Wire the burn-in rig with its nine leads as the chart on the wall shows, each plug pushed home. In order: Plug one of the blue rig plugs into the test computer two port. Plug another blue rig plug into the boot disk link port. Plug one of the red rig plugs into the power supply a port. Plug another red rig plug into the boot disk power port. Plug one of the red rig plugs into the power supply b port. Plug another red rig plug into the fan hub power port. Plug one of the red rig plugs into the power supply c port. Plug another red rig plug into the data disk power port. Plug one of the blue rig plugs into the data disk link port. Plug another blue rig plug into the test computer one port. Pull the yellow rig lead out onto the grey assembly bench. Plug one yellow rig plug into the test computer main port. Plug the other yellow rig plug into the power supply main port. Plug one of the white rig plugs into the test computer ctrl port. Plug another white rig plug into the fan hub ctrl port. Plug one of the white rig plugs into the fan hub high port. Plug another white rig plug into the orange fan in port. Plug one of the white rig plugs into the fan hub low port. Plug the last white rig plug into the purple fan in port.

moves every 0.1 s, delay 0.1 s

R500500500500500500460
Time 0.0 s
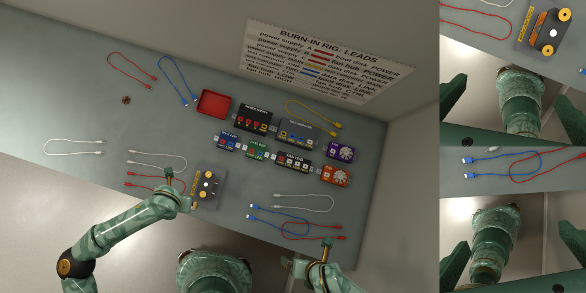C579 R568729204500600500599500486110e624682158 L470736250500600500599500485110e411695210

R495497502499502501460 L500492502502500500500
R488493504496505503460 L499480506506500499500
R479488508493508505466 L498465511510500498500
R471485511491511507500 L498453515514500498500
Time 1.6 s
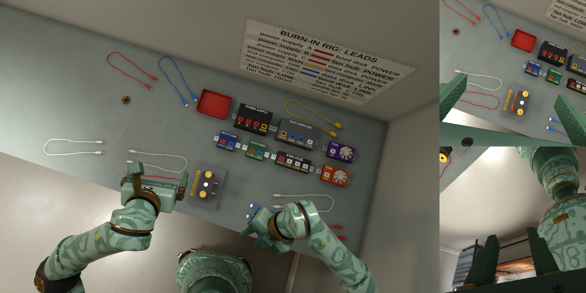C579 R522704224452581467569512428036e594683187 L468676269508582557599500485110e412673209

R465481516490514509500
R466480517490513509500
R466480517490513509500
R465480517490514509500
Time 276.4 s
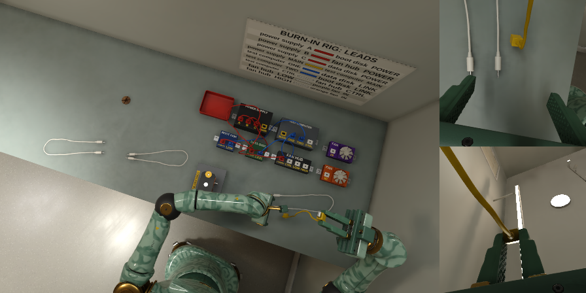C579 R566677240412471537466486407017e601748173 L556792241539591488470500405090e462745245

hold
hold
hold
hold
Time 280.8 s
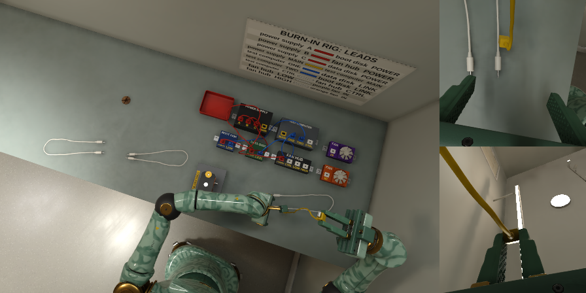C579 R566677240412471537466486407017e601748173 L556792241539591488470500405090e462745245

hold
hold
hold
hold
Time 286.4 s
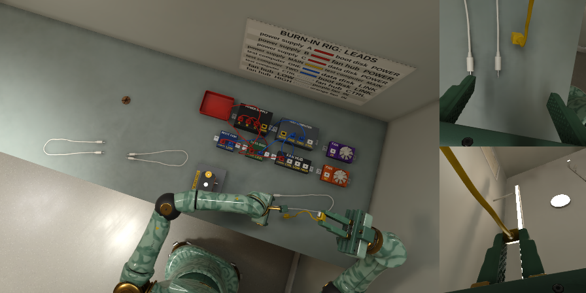C579 R566677240412471537466486407017e601748173 L556792241540591488470500405090e462745245

R495485485500494500500 L500492482501492486500
R496485485500494500500 L500492482501492486500
R496485486500494500500 L500493482501492486500
R496485485501494500500 L500493483501493486500
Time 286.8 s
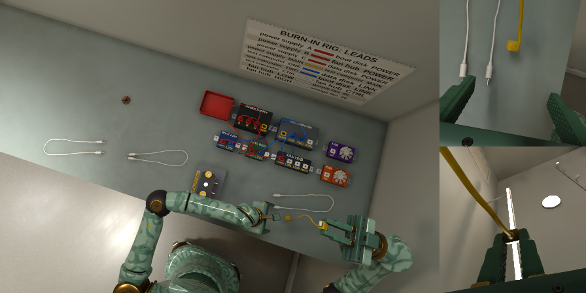C579 R565671235409471530473486405017e600743174 L556789234557582495482507402090e454744248

R496486485501494500500 L500493482501493486500
R496486485500494500500 L500492482501493487500
R497486486500494500500 L500492482500493487500
R496485485500494500500 L500492483501493486500
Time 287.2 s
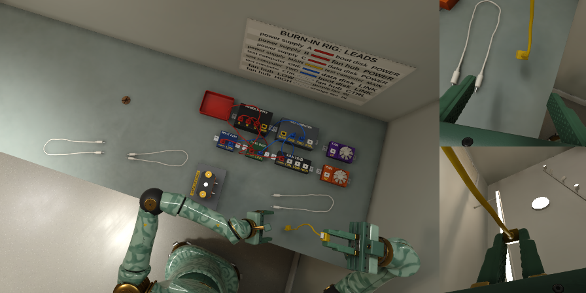C579 R564665229407471522482486403017e598738174 L556786227572569503494511401090e449743249

R496485486500494501500 L499492483501492486500
R496485486500494501500 L499491483501492486500
R496485485500494500500 L500491483501492486500
R497487486500495500500 L500492484501493486500e507519501
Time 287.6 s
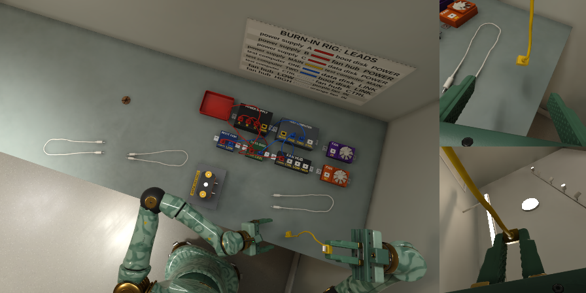C579 R562660223406470514490486401017e596733174 L556783220583554512507512401090e448748250

R498491491500497500500 L500494489500496491500
R499496496
hold
L499500500
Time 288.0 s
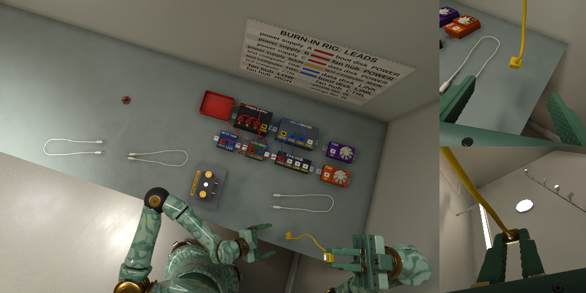C579 R562657220405471510494486401017e594730173 L556781216588545517513512401090e450753251

hold
hold
hold
L499499500
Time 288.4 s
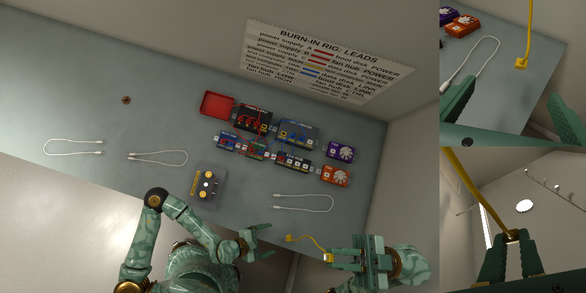C579 R562657220405470510494486401017e594730173 L556781216588545517513511401090e450753251

hold
hold
hold
hold
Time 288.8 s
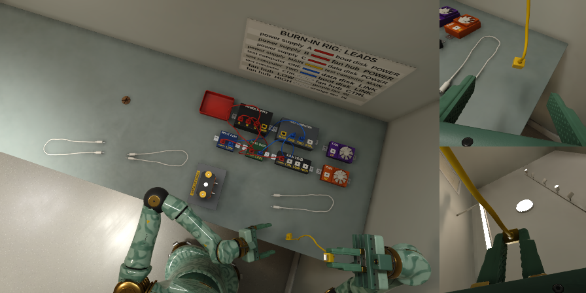C579 R562657220405470510494486401017e594730173 L556781217588545517513511401090e450753251

hold
hold
hold
L510502501501499498460
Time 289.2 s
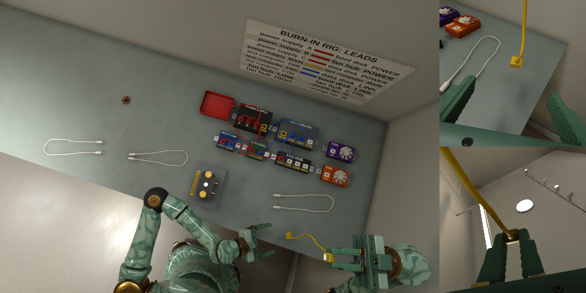C579 R562657220405470510494486401017e594730173 L556781217588545517513511401090e450753251

L520504502502499497460
L527506503501499497474
L529506504501499498500
L525505503
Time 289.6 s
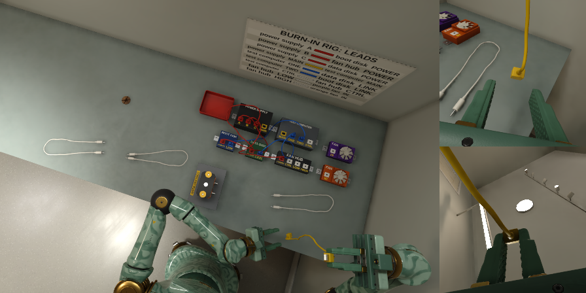C579 R562657220405470510494486401017e594730173 L564783218589542518514512402044e455756249

L520504502
L514503501
L509502501
hold
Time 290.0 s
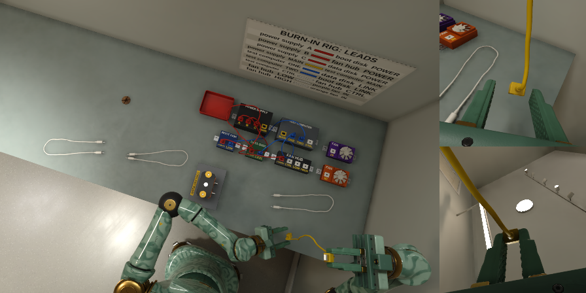C579 R562657220405470510494486401017e594730173 L572785219589542519515513402044e462759247

L501499500
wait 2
L500500497499500500500
L500501495498500501460
L500501496499500501460
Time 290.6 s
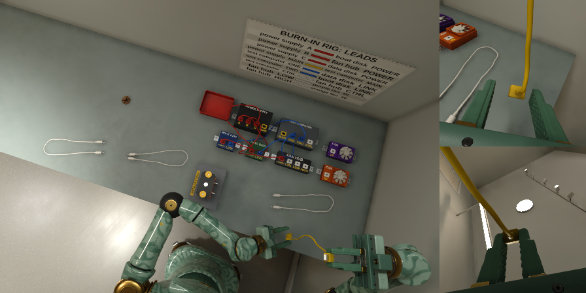C579 R562657220405470510494486401017e594730173 L573785219589542519515513402044e463759247

L500500498500500501460
L499499499500500500483
hold
hold
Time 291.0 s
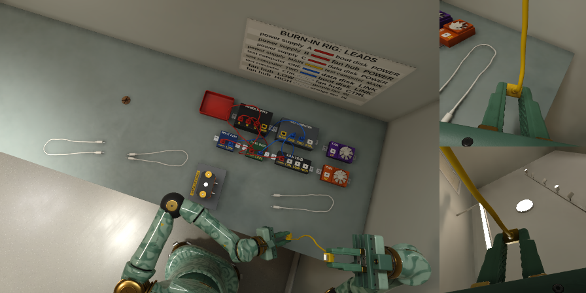C579 R562657220405470510494486401017e594730173 L573786218588543518515512402017e464759246

hold
R496505501502500496500 L500488500e500486499
R493511502505501492500 L499474502500499501500
R489518503508501487500 L493462511498495502500
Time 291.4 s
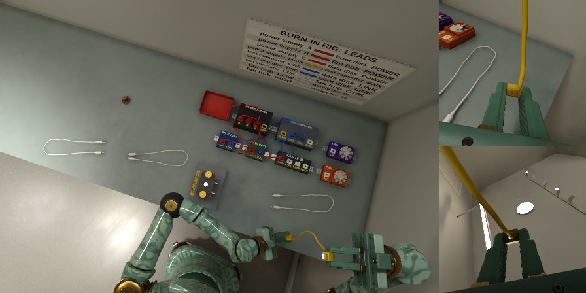C579 R561658221404473510493488401017e594729173 L573783218588543518515511402017e463758246

R487523504509501484500 L486459521496491504500
R486525506509501483500 L480465531494487506500
R487526506509500482500 L477475535493484507500
R489526505510500482500 L476481537493483507500
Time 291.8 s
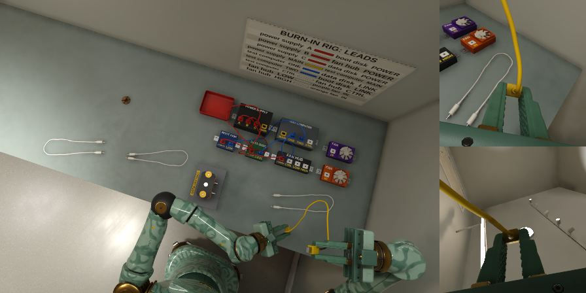C579 R556669223400496509491505401017e592726173 L566767230581551529531505405017e457741246

R490526504510500482500 L476482537493483507500
R490527504510500482500 L475482537492483507500
R492527505509499482500 L475482537492483508500
R493526505509499483500 L475483536493483508500
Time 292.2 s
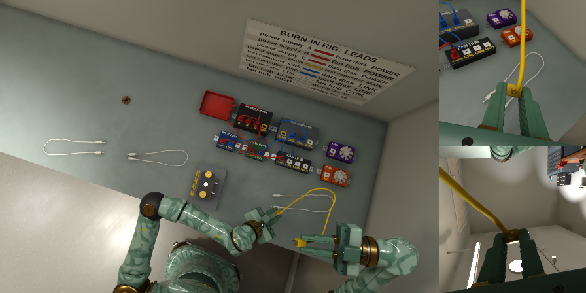C579 R552679225402517510494519402017e591724173 L557761243569561539550500413017e452734246

R494526505509498483500 L475483536493483507500
R495526504509498482500 L475482536493483507500
R495526504509498482500 L475482536493483507500
R496526504509498482500 L474482535493483507500
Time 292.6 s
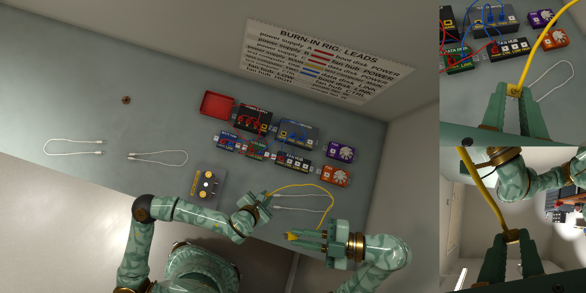C579 R550690228409539511502532405017e590722173 L546753258551572547569497428017e448726244

R497526505509497482500 L475482535493483508500
R498525505509497482500 L475482535493483508500
R499525504509497483500 L475483533493484507500
R500524503509496483500 L479485527494486505500
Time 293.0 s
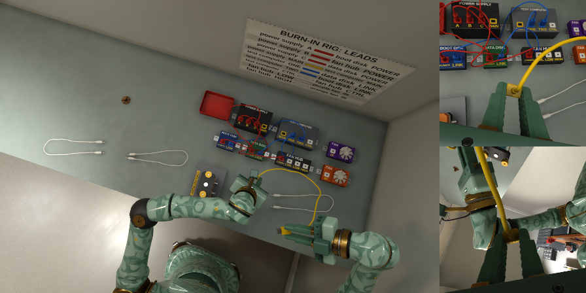C579 R549701230421559514516543411017e590721171 L536746273532582548585498447017e449720241

R500524504508496482500 L484488520496489504500
R500523504508496482500 L492493511498494503500
R501522504508496483500 L497497504
R502522503508496483500
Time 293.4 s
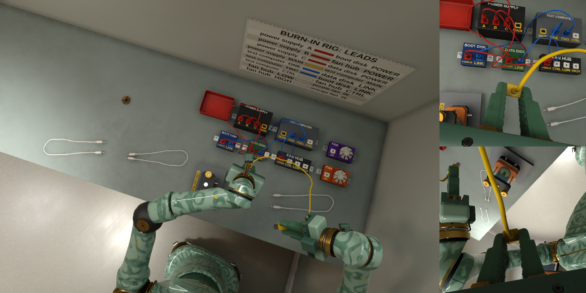C579 R549711232436575518532547418017e591721170 L530742280521586547591500458017e452718238

R502522503508496482500
R502522503508495482500
R503521504508495482500
R503521503507495483500
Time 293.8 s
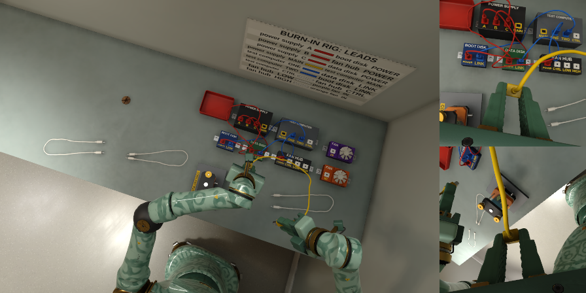C579 R550721234455586524549546426017e593721168 L530742280521586547591500458017e452718238

R504519503507495483500
R504519503507494482500
R504518503507494482500
R503518503507494482500
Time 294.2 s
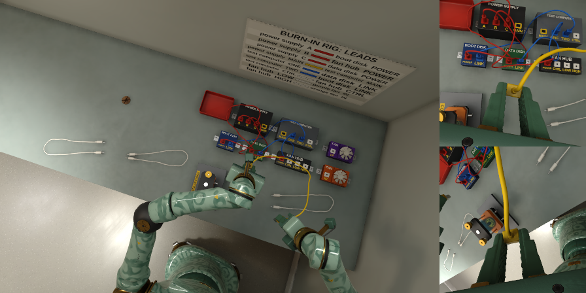C579 R552730236476592531565539435017e595721166 L530742280521586547591500458017e452718238

R503518503506494483500
R503517502506494483500e502503500
R504516502506494483500
R504516502506494482500
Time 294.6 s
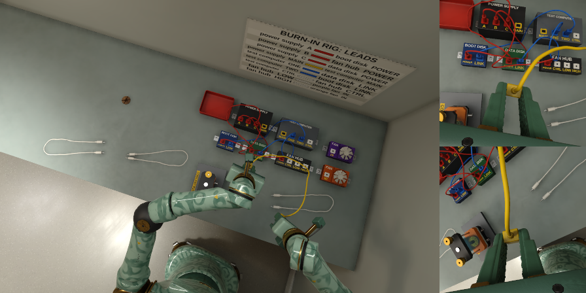C579 R553737237496592539579527445017e595721166 L530743280521586547591500458017e452718238

R503516502506494482500
R503515502506494482500
R503514502506494483500
R502512501505495486500
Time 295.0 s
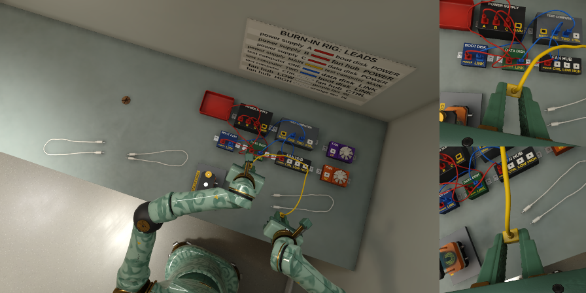C579 R555744239516587547588509454017e596721165 L530742280521586547591500458017e452718238

R501509501504496490500
R500504500502497494500 L499499499
hold
hold
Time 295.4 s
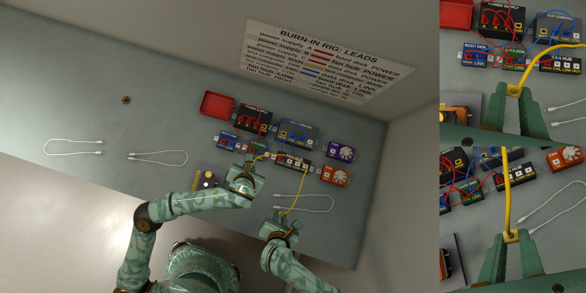C579 R556747239524582552591500459017e596721164 L530742280521586547591500458017e452718238

hold
B501499501
B503498502
B506496503
B509494504
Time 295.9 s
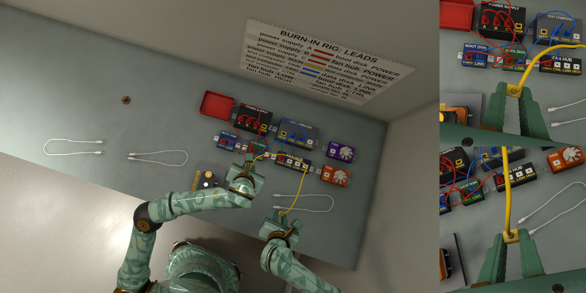C579 R556747240524582552591500459017e597721165 L530742281521586547591500458017e452718238

B512493505
B514491506
B516490507
B517489508
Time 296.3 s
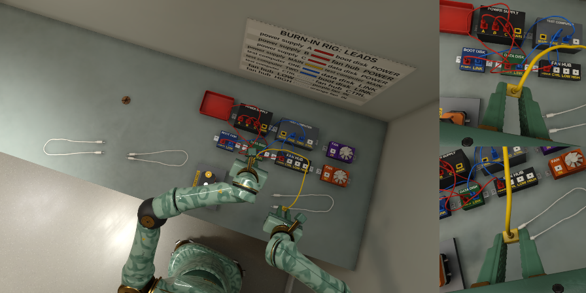C579 R559747244523582553592500460017e601721169 L533742285521586547592500460017e455718241

B519488509
B520487510
B521487510
B521487510
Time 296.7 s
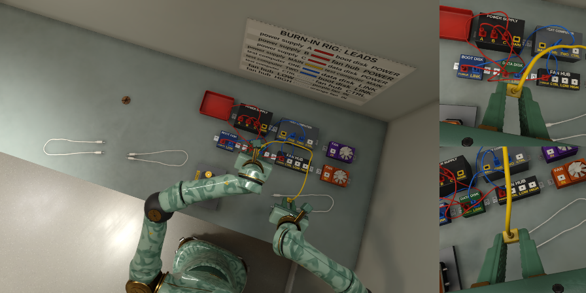C579 R564747252521582553593500463017e607721178 L537742292519586548593500462017e460718245

B521486510
B521486510
B521486510
B521487510
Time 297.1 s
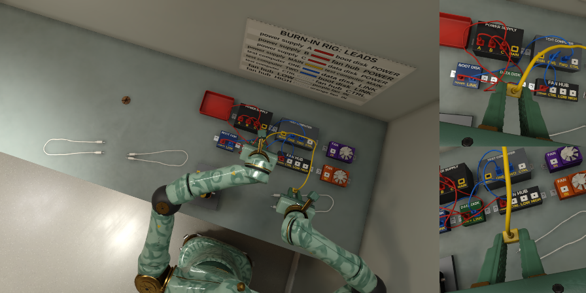C579 R569747260520582554594500466017e614721187 L541742299518586548594500465017e465718251

B519488509
B518489508
B516490507
R500499499 B514491507
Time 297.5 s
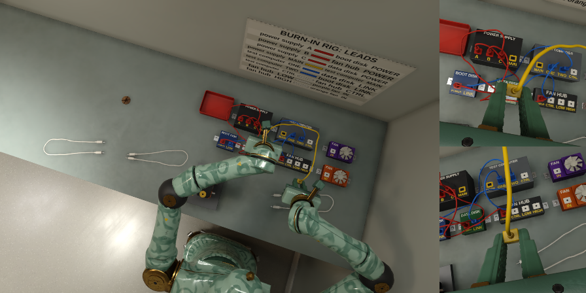C579 R574747268518582554595500468017e622721198 L544742306517586549595500468017e471718257

B511492506
B509494505
B507496503
B505498502
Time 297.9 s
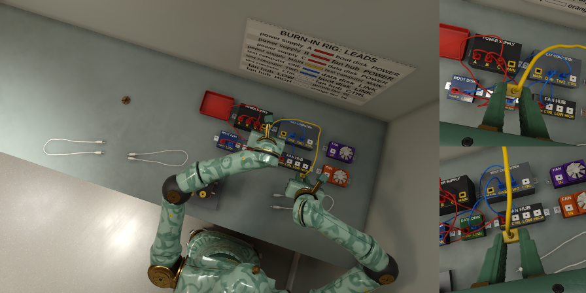C579 R576747272517582555595500470017e624721202 L546742310516586549595500469017e472718259

hold
hold
hold
L501509504
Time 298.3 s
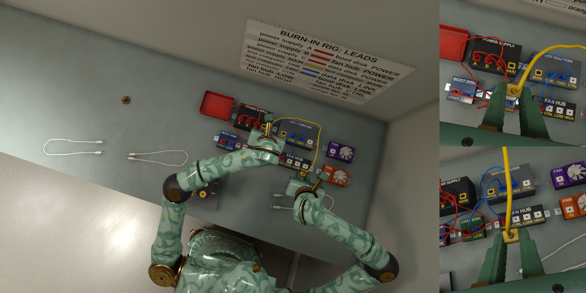C579 R576747273517582555595500470017e625721203 L546742311516586549595500469017e473718260

L503521510
L505533516
L507539519
L508543521
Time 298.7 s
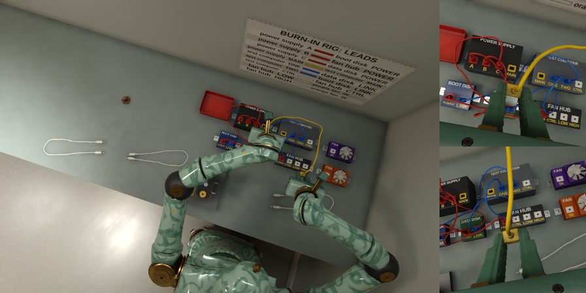C579 R576747273517582555595500470017e625721203 L547752316516586549595500469017e474722262

L507544521
L506544519
L505544515
L503538508
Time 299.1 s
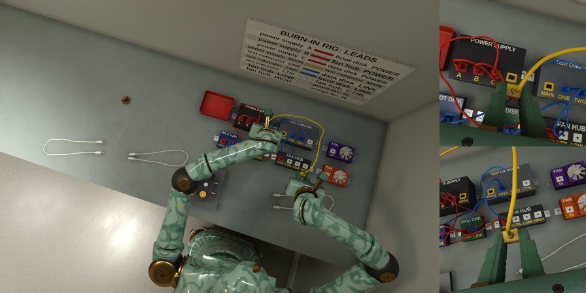C579 R576747273517582555595500470017e625721203 L550771324515586549595500469017e477734266

L501529502
L500515500
L499505499500500499500
hold
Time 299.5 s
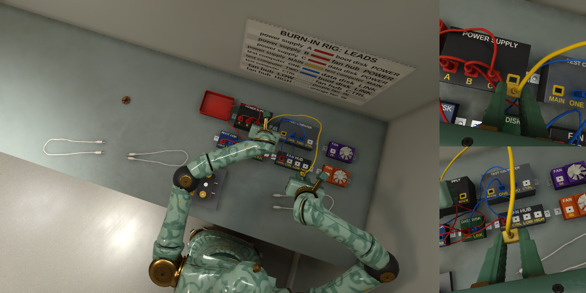C579 R576747273517582555595500470017e625721203 L551782326516586549595500469017e477740268

hold
hold
hold
L500498500
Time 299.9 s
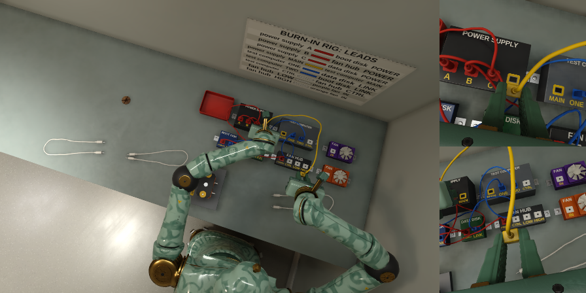C579 R576747273517582555595500470017e625721203 L551782326516586549595500469017e476740268

L501498500
hold
hold
hold
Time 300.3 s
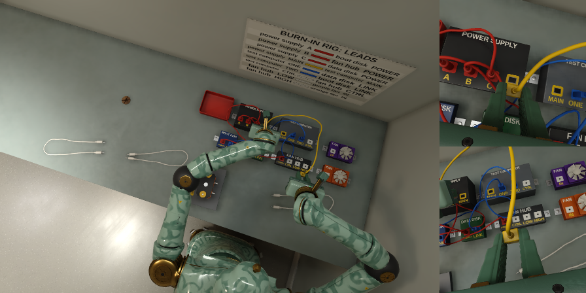C579 R576747273517582555595500470017e625721203 L551781326516586549595500469017e477740268

L503508508499500501500
L507516515498501501500
L507520513
L504517507500500500500
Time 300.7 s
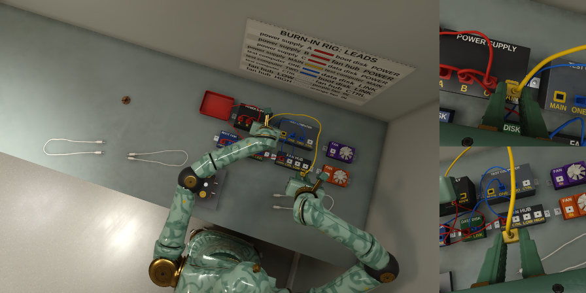C579 R576747273517582555595500470017e625721203 L553786330516587547595500468017e481743268

L500510502
hold
hold
hold
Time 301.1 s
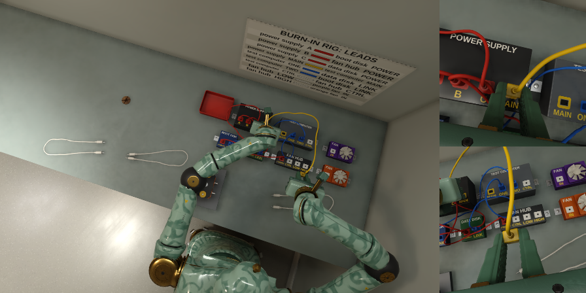C579 R576747273517582555595500470017e625721203 L553789331515587547595500469017e483746268

hold
L500501500
L501503500
L501505500499500500500
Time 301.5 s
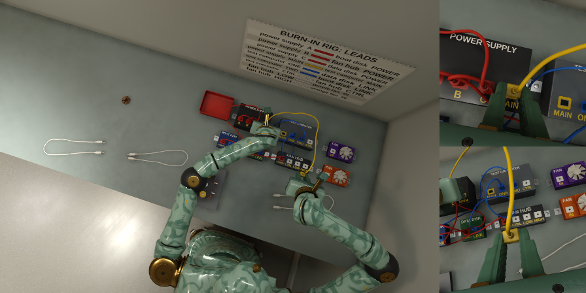C579 R576747273517582555595500470017e625721203 L553790331515587547595500469017e483746268

L500506499
L500507499
L500509500e499501500
L500508499
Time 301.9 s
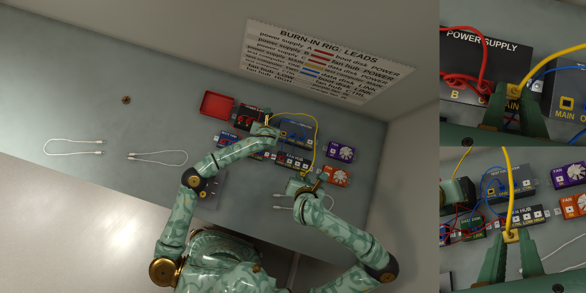C579 R576747273517582555595500470017e625721203 L553792331515587547595500469017e483748268

hold
L500505500499500500500
L500505500
hold
L500507500
L500509501
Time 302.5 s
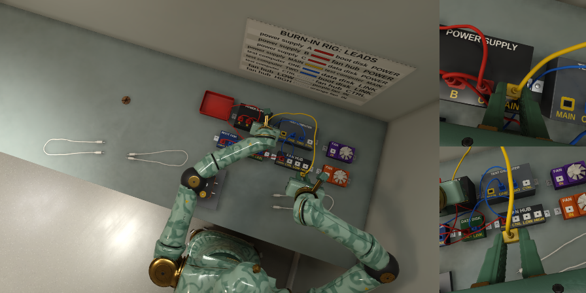C579 R576747272517582555595500470017e625721203 L553792331516587548595500469017e483747268

L501513501
L501515502
L501515502
hold
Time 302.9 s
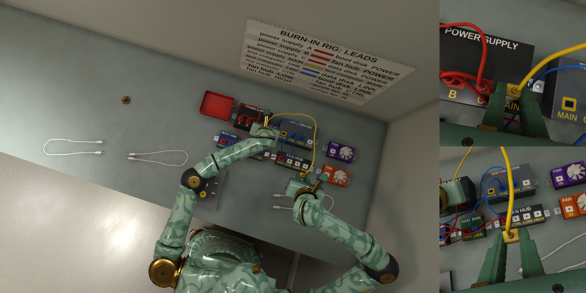C579 R576747272517582555595500470017e625721203 L553794331516586548595500469017e483748268

hold
hold
L500513502
L500515502
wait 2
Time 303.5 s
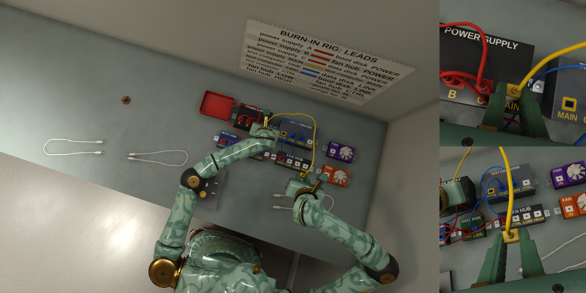C579 R576747272517582555595500470017e625721203 L553794331516586548595499469017e483748268

L501515502
hold
L501514502
L500507500
L499500499498500501510
L499499499
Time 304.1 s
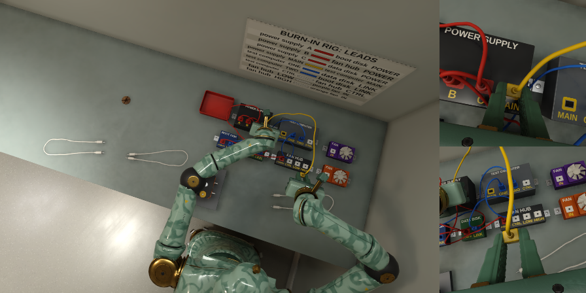C579 R576747272517582555595500470017e625721203 L553794331516586548595500469017e482748268

L500498499
hold
L499499499
hold
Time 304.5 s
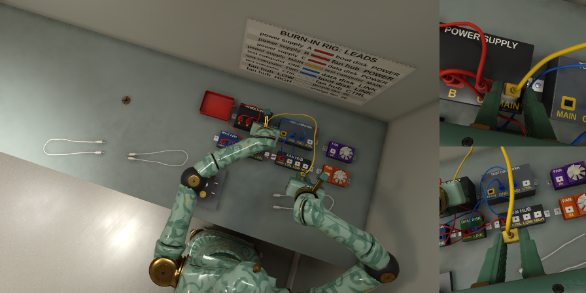C579 R576747273517582555595500470017e625721203 L553793331515587547595500469027e483748268

hold
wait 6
L500501499500500500473
hold
hold
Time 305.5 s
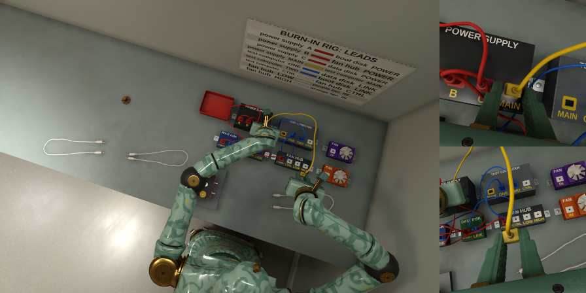C579 R576747273517582555595500470017e625721203 L553794331515587547595500469017e482748268

L500500500
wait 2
L500504500
L500508500
L500512501
L500515501
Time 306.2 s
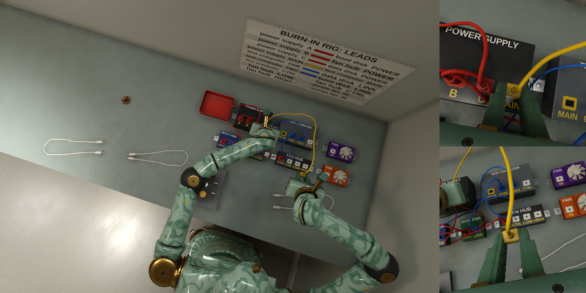C579 R576747272517582555595500470017e625721203 L553794331516586548595500469017e482748268

L500516502
hold
hold
L500516502495500500500
L500516502493500499500
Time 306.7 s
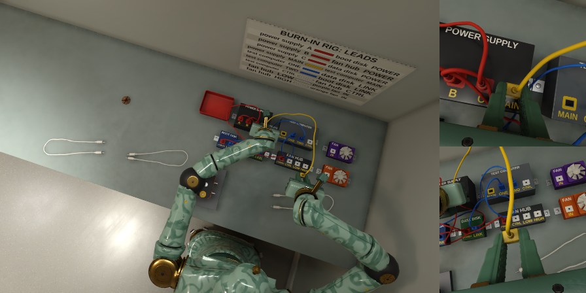C579 R576747272517582555595500470017e625721203 L553794331516586549595500469017e482748269

L500516502497500499500
L500516502502500499500
L500515502503500501500
L500515502501500504500
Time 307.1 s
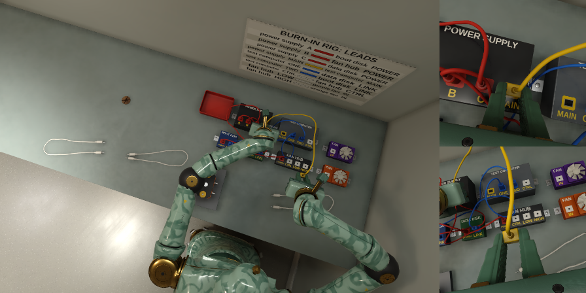C579 R576747272517582555595500470017e625721203 L553794331518585549595498469017e481749269

L501515502496500506500
L501515502493500505500
L501515502494500502500
L500515502498501499500
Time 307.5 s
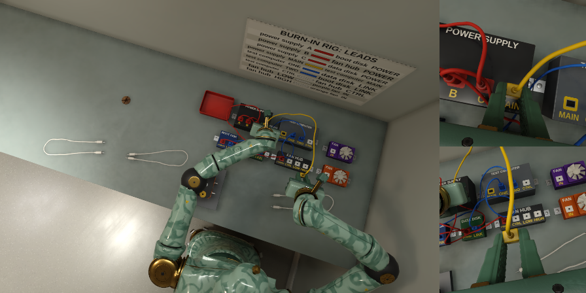C579 R576747272517582555595500470017e625721203 L553794331514586548595501470017e484749268

hold
hold
L500515502498500500500
hold
